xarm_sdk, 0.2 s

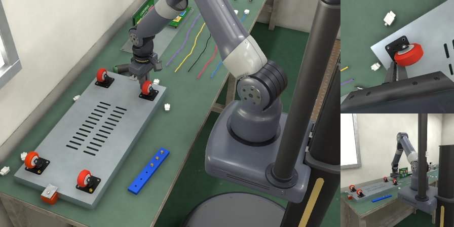R 489 -117 16, 0 0 -100, 21 98 0, 8. Base. Camera -57 944 1049, 27 -66 -70, -92 -39 0
arm.set_servo_cartesian([488.7, -117.5, 15.7, 180.0, 0.1, 168.1])
arm.set_gripper_position(62)
base.move(0.0, 0.0, 0.0)

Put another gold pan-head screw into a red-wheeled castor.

arm.set_servo_cartesian([488.5, -117.7, 15.2, 180.0, 0.2, 168.1])
arm.set_gripper_position(178)
